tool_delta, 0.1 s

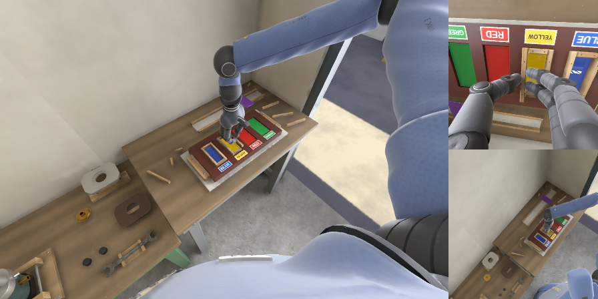R 41 658 565, 8 99 7, -77 11 -63, 5, tips 0 -14 176, 15 14 178, -15 14 178. Base. Head -13 53. Camera 744, 0 80 60, 100 0 0

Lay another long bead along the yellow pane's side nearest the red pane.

R499500502500500500495t500508497i500494498m500494498 B500500500 E500499
